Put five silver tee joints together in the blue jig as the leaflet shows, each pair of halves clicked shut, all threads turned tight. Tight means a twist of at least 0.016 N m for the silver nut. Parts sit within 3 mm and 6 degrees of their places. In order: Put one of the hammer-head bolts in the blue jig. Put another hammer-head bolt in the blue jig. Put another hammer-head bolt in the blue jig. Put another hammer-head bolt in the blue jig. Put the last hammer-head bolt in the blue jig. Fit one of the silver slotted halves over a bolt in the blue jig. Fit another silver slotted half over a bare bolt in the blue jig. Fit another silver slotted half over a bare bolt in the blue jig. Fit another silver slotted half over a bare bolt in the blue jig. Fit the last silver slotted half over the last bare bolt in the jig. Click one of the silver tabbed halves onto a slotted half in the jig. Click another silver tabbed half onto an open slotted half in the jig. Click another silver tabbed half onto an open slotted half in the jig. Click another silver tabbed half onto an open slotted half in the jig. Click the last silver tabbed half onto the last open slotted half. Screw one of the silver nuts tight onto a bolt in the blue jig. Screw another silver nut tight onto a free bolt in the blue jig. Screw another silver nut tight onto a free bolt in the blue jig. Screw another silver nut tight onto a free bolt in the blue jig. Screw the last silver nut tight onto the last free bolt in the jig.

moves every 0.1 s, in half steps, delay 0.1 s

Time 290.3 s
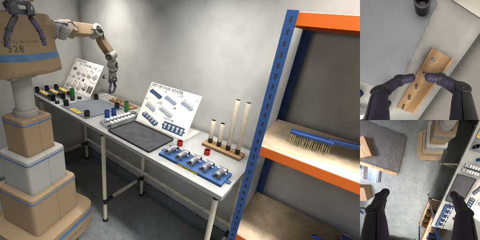C522 R354531478500600500538500593126t500426646i500574647e300466466 L370648708500600499513501599017t500517630i500483631e345530687

L492542529
L495534511
L498520501
L496508499
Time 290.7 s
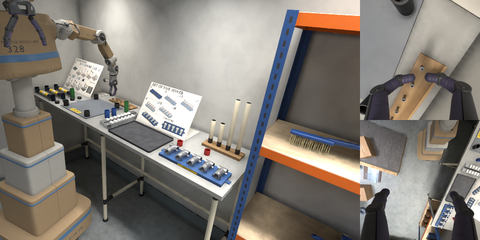C522 R354531478500600500538500593126t500426646i500574647e300466466 L370655712500600499514501599017t500517630i500483631e350538684

hold
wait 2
L499496498
L498498499
L496506505500502500500
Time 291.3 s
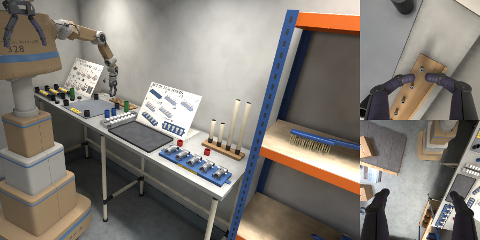C522 R354531478500600500538500593126t500426646i500574647e300466466 L369656712500600500514500599017t500517630i500483631e350538684

L493516509
L495524505500502500500
L496524501
L496516499
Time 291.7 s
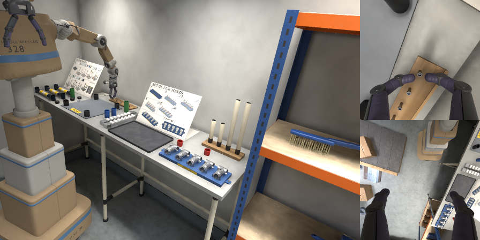C522 R354531478500600500538500593126t500426646i500574647e300466466 L369661714500600499516501599017t500517630i500483631e351545682

L496508499
hold
L498498499
hold
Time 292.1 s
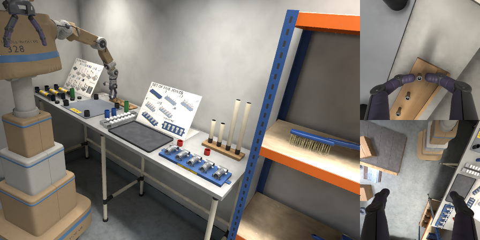C522 R354531478500600500538500593126t500426646i500574647e300466466 L369663714500600500516500599017t500517630i500483631e351547681

hold
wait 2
L497496495
L497494495
hold
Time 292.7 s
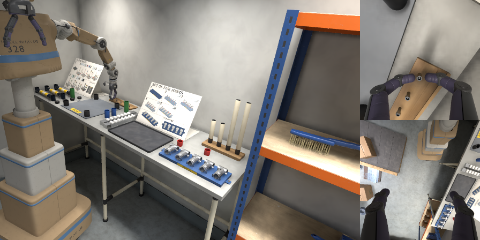C522 R354531478500600500538500593126t500426646i500574647e300466466 L369663713500600500516500599017t500517630i500483631e351546681

hold
Lt500497500i500501500
Lt500494500i500505500
L498498499
Lt500496500i500505500
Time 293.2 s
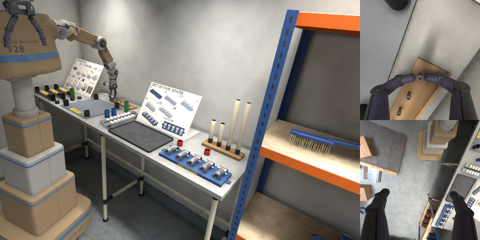C522 R354531478500600500538500593126t500426646i500574647e300466466 L369663713500600500516500599011t500513630i500485631e351546681

Lt500497500i500505500
L496494499t500501499i500502499
L496492499t500499497i500504497
Lt500497496i500507495
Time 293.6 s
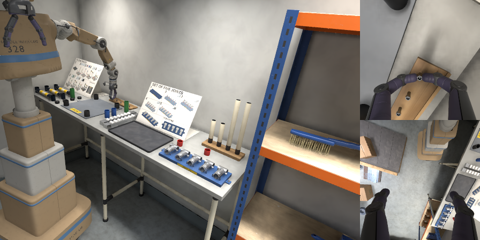C522 R354531478500600500538500593126t500426646i500574647e300466466 L369663714500600500516500599008t500512631i500488631e351546681

L499494498t500496497
Lt500495498
hold
L498494499
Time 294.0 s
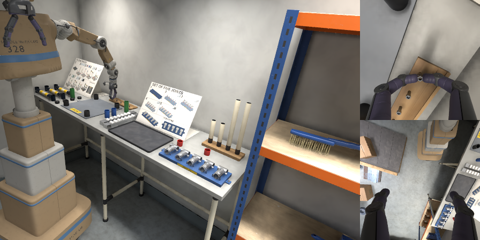C522 R354531478500600500538500593126t500426646i500574647e300466466 L369662713500600500516500599005t500511629i500489629e351546681

L498482499i500506497
L497468497
L501450490500496500500
L506438479500492500500
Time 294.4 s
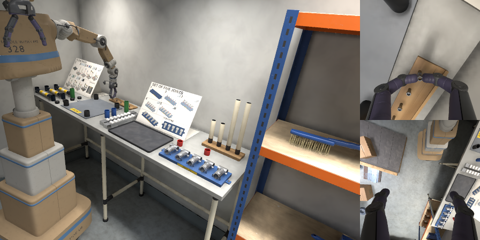C522 R354531478500600500538500593126t500426646i500574647e300466466 L369658713500600500515500599005t500511629i500489629e350539684

L515438452500482500500
L522448427499470502500
L530466413499464502500
L533484410499462502500
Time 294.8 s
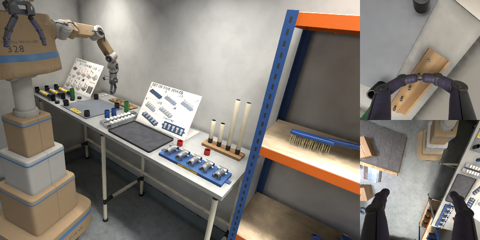C522 R354531478500600500538500593126t500426646i500574647e300466466 L373646702500600501498499600005t500511629i500489629e345529687

L535494410498462501500
L535496412498462499500
L532494413500462500500
L532490415500462500500
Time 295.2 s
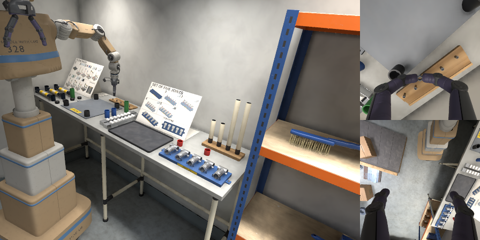C522 R354531478500600500538500593126t500426646i500574647e300466466 L381645683500600500470500595005t500511629i500489629e349531685

L532488413500464500500
L532486413500464500500
L535486412500462500500
L535486410500460500500
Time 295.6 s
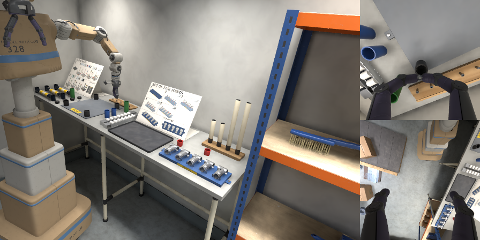C522 R354531478500600500538500593126t500426646i500574647e299466466 L389643664500600500445500584005t500511629i500489629e356535681

L538488407500460500500
L537490404500462500500
L539490399500462500500
L539492399500462500500e561522436
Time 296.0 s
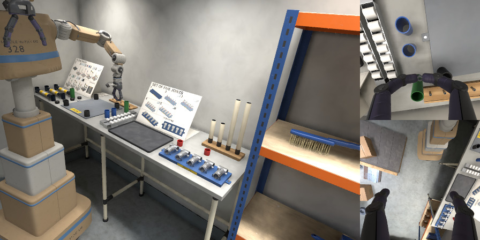C522 R354531478500600500538500593126t500426646i500574647e299466466 L397642644500600500423500564005t500511629i500489629e367540672

L539496399500464500500
L540496395500462500500
L535496398500462500500
L535494398501462498500
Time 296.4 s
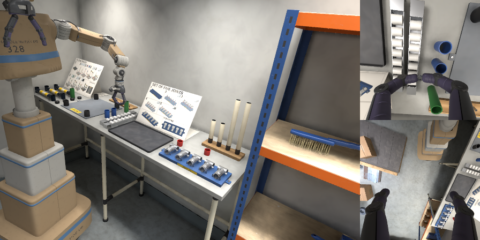C522 R354531478500600500538500593126t500426646i500574647e299466466 L406641622500600500408500540005t500511629i500489629e379545656

L534494399501464498500
L534494399501462498500
L530494407500464500500
L526494414500466500500
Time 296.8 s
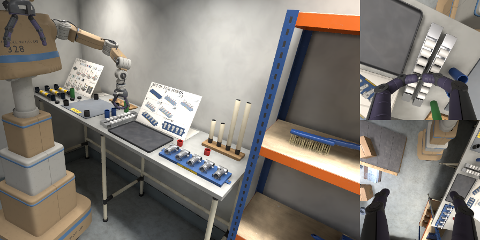C522 R354531478500600500538500593126t500426646i500574647e299466466 L414641600500600500401500513005t500511629i500489629e386549635

L519494431501474498500
L514494444501478498500
L509494461501484498500
L506494479501492498500
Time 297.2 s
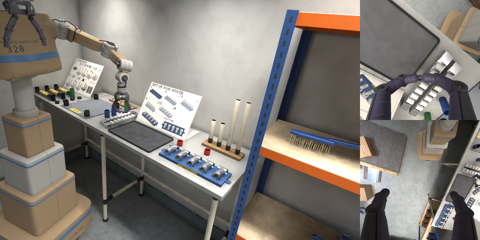C522 R354531478500600500538500593126t500426646i500574647e299466466 L419640586499600500400499493005t500511629i500489629e387550622

L501496490
hold
hold
L498496501
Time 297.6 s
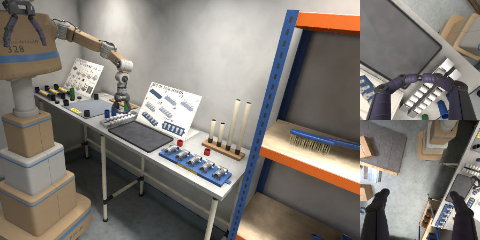C522 R354531478500600500538500593126t500426646i500574647e299466466 L420640584500600500400500491005t500511629i500489629e388550620

hold
L496496501500498500500 B502500500
B505499500
L498498499 B509498500
B513496500
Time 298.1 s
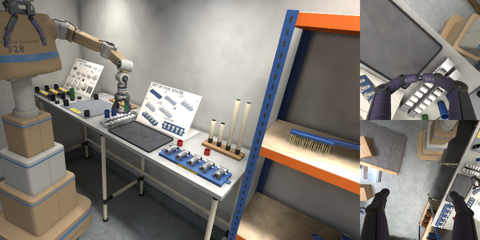C522 R355531478500600500538500593126t500426646i500574647e301466465 L421640583500600500400500491005t500511629i500489629e389550619

B517495500
B521495500
B525494500
B528493500
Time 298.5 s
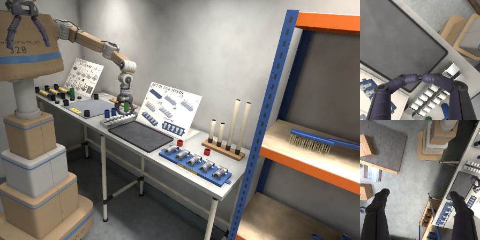C522 R362531472500600500538500593126t500426646i500574647e309466460 L427640578500600500400500491005t500511629i500489629e397550613

B531493501
B533492501
B535491500
B538491500
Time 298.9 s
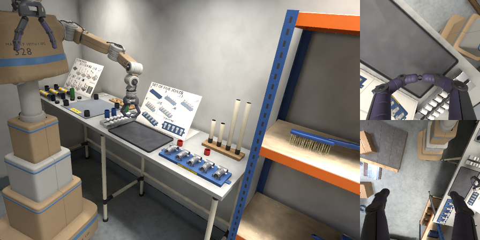C522 R373531465500600500538500593126t500426646i500574647e320466451 L439640570500600500400500490005t500511629i500489629e408550605

B541490500
B542490500
B543490500
B543490500
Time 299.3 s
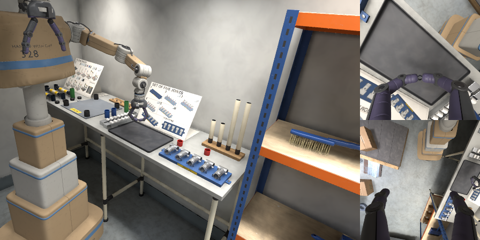C522 R388531454500600500538500593126t500426646i500574647e336466440 L454640560500600500400500490005t500511629i500489629e423550594

B543489501
B543489501
B543490500
B542490500
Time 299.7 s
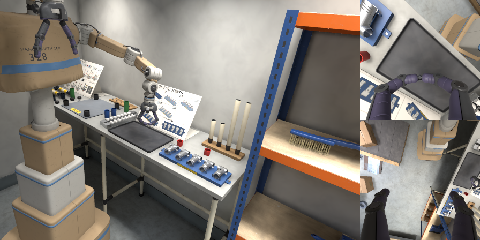C522 R403531443500600500537500593126t500426646i500574647e351466429 L469640549500600500400500490005t500511629i500489629e439550584

B542490500
B539490500
B537490500
B535491500
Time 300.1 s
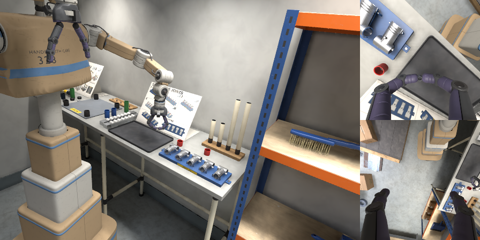C522 R418531432500600500537500593126t500426646i500574647e365466419 L484640538500600500400500490005t500511629i500489629e453550573

B533492500
B530493501
B526494501
B523494500
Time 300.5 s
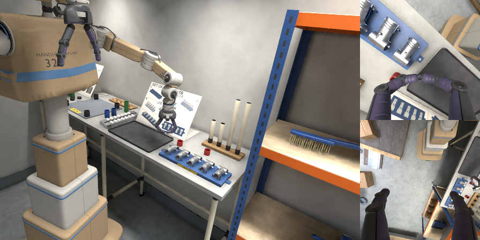C522 R430531424500600500537500593126t500426646i500574647e376466411 L495640530500600500400500490005t500511629i500489629e464550566

B520495500
B516496500
B513497500
B508498500
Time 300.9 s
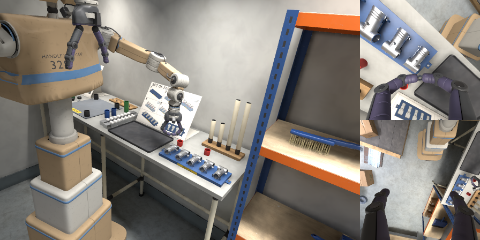C522 R436531419500600500537500593126t500426646i500574647e382466406 L502640525500600500400500490005t500511629i500489629e470550561

B505499500
hold
hold
hold
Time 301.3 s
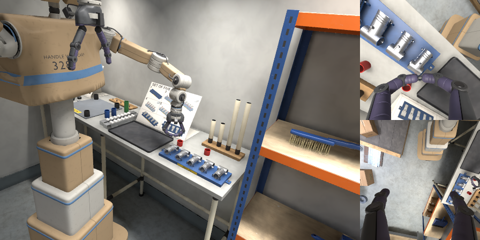C522 R438531418500600500537500593126t500426646i500574647e383466406 L504640524500600500400500490005t500511629i500489629e471550561

hold
hold
L497506497
L495514495
